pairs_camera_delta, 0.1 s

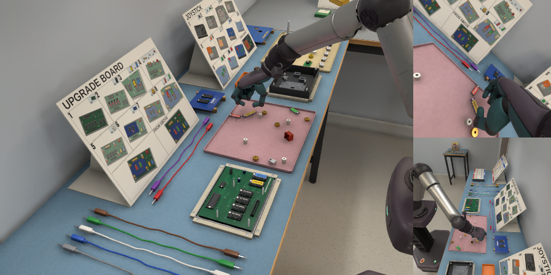R 136 -99 1279, 3 82 57, -97 -12 22, 12, tips 17 28 107, 17 66 108, 7 44 74, -10 40 66, -22 39 60. Base. Camera 693, -3 -82 -57

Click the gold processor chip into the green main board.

position x=+1 y=+0 z=+1 rotation rx=+0.5 ry=+9.7 rz=+6.7 grip=-1 thumb thumb_x=+0 thumb_y=+0 thumb_z=+0 index index_x=+0 index_y=-1 index_z=+0 middle middle_x=+0 middle_y=+0 middle_z=+0 ring ring_x=+0 ring_y=+0 ring_z=+0 little little_x=+0 little_y=+0 little_z=+0 | base forward=+0 left=+0 turn_left=+0.0
